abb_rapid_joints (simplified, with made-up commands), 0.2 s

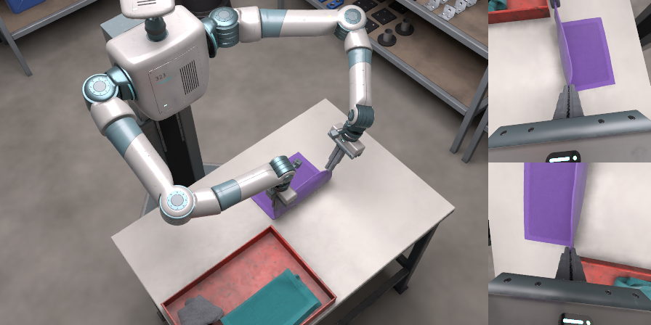R joints 74 6 -90 86 -100 88 -10, 544 75 102, -11 0 -99, 99 0 -11, 3. L joints 86 59 -109 99 106 -62 -60, 548 326 111, -11 -34 -93, -99 4 10, 2. Torso joints 790. Base. Camera 1256 -505 1690, -48 31 -82, 61 79 -6
T_ROB_R: MoveAbsJ [73.8,6.2,-90.0,86.4,-100.0,88.1,-9.6], v10, fine, tool0;
T_ROB_R: g_MoveTo 2.7;
T_ROB_L: MoveAbsJ [86.3,59.3,-108.6,98.7,106.3,-61.8,-59.6], v10, fine, tool0;
T_ROB_L: g_MoveTo 2.3;
Set_torso [790.0];
Set_base [0.0,0.0,0.0];

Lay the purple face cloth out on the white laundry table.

T_ROB_R: MoveAbsJ [71.9,4.1,-90.6,75.5,-100.0,85.9,-17.8], v300, fine, tool0;
T_ROB_R: g_MoveTo 0.0;
T_ROB_L: MoveAbsJ [82.5,52.6,-108.7,86.9,109.7,-61.5,-66.3], v300, fine, tool0;
T_ROB_L: g_MoveTo 0.0;
Set_base [-0.1,0.1,0.0];
